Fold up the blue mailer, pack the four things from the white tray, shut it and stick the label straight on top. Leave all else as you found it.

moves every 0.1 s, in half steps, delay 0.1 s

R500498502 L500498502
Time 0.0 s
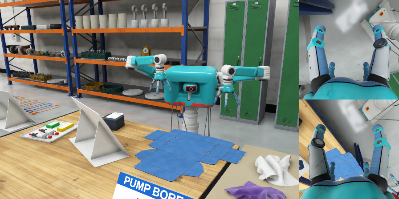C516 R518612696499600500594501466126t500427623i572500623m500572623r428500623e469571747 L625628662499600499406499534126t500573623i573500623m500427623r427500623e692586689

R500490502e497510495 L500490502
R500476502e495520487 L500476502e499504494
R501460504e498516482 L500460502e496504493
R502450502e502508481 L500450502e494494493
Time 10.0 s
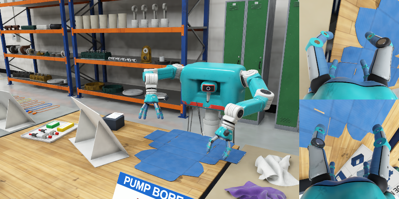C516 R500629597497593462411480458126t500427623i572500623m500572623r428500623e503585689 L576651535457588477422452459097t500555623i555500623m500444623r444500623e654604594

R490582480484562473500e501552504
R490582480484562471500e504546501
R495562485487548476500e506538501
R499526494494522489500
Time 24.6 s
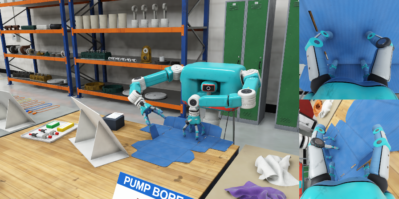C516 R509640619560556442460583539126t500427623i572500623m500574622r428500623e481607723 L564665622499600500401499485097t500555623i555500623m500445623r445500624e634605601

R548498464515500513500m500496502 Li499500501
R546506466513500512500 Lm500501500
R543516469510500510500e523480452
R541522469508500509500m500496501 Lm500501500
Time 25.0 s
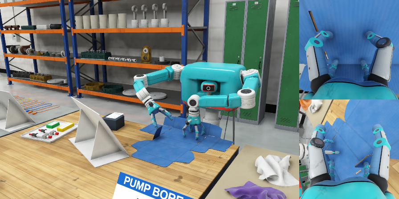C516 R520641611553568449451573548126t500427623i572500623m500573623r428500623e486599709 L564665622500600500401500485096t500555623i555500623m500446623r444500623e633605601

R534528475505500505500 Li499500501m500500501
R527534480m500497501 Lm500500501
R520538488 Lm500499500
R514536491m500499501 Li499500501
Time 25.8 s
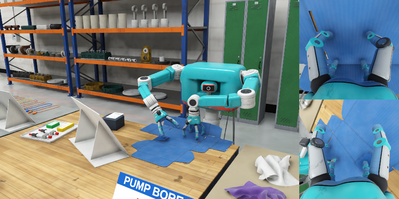C516 R527651605551571451449570550126t500427623i572500623m500570625r428500623e492603703 L564665622500600500401500485096t500555623i555500623m500446623r445500623e633605601

Rm500503499
Rm500504498
hold
R500502500m500505498e503524504 Lm500498500
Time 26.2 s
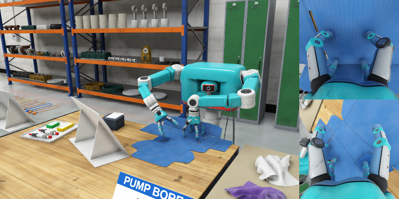C516 R527651605551571451449570550126t500428623i572500623m500570624r428500623e492603702 L564665622500600500401500485097t500555623i555500623m500445623r445500623e633605601

Rm500505498e506544507
Rm500505498e510554508 Lm500497500
R498502500e514556507
Rm500506498e517556505
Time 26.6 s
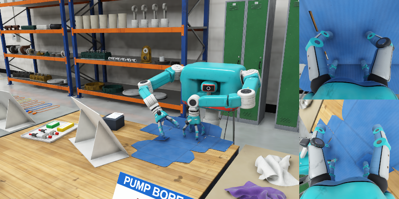C516 R527651605551571451449570550126t500428623i572500623m500571624r428500623e493610703 L564665622500600500401500485098t500555623i555500623m500444623r445500623e633605601

Rm500506497e521554504
R496502501e525554503
Rm500506497e529552500
Re534550497
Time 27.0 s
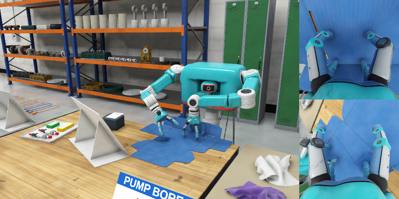C516 R527651605551571451449571549126t500428623i572500623m500572623r428500623e498620703 L564665622500600500401500485099t500555623i555500623m500443623r445500623e633605601

R496502501e538548498 Lm500500499
Re540544494 Li500500501
Rm500505498e541540492 Lm500501500
R496502501500502500500e545536491
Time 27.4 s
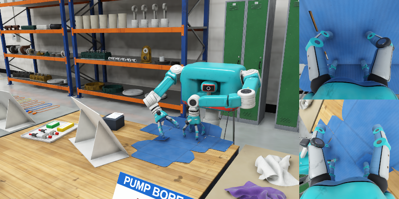C516 R527651605551571451449571549126t500428623i572500623m500573623r428500623e505630702 L564665622500600500401500485098t500555623i556500623m500444623r445500623e633605601

Re549532488
R496498503e544524487 Lr495500501
R495474503e520506490
R491446506e494488493
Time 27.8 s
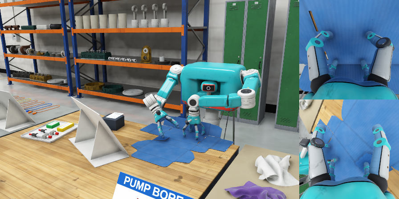C516 R527651606551571451450571550126t500428623i572500623m500575622r428500623e515636699 L564665622500600500401500485098t500555623i556500623m500444623r445500623e633605601

R482430512m500501500e475476497
R473428520m500497501e468472503 Lr494500500
R461430528m500496502
R457444539m500496502
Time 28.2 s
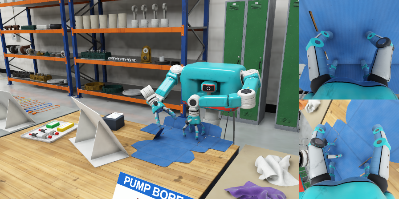C516 R522636609551571451449571550126t500427623i572500623m500576622r428500623e511632698 L564665622500600500401500485098t500555623i555500623m500444623r445500624e634605601

R470476565498506498500
R489506586495510497500
R497520595493512495500m500499500 Lr494500499
R497520595493512495500 Lr494500499
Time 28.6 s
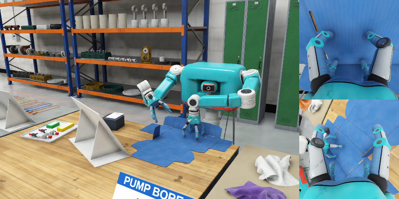C516 R517633624549569446453573550126t500427623i572500623m500573623r428500623e506637708 L564665622500600500401500485098t500555623i555500623m500444623r445500624e634605601

R497520595493510495500
R499520594495510495500
R499520594495510495500
R499520594493510495500
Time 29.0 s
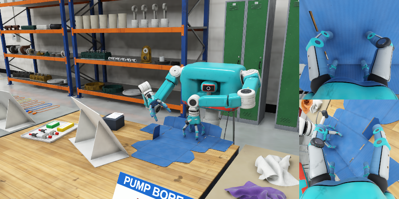C516 R517638645546564439460577550126t500427623i572500623m500573623r428500623e508651727 L564665622500600500401500485098t500555623i555500623m500444623r444500623e633605601

R501520594493510493500 Li501500500
R507522593494510493500 Li501500500
R526522587494510493500 Li501500500
R545522570493510495500 Li500500501
